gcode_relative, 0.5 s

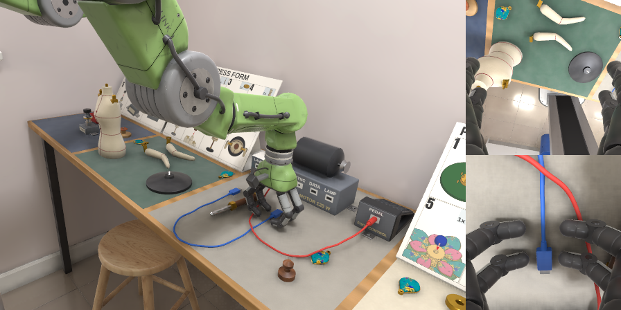R 443 -260 2, 0 0 -100, 24 97 0, 30, tips 19 -23 131, 18 23 130, -18 23 131, -18 -23 131. L 550 199 301, 0 0 -100, 0 -100 0, 126, tips 18 74 147, 18 -74 147, -18 -74 147, -18 74 147. Base. Camera -193 -499 434, 81 45 -38, 50 -86 6

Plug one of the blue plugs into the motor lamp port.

T1 G91 G1 X-0.1 Y-0.1 Z-2.6 A0.0 B0.0 C0.0 S21.1
T1 M100 (thumb) 0.0 5.0 -0.1
T1 M100 (index) 0.0 -4.9 0.1
T1 M100 (middle) 0.0 -5.6 -0.1
T1 M100 (ring) 0.0 4.8 0.0
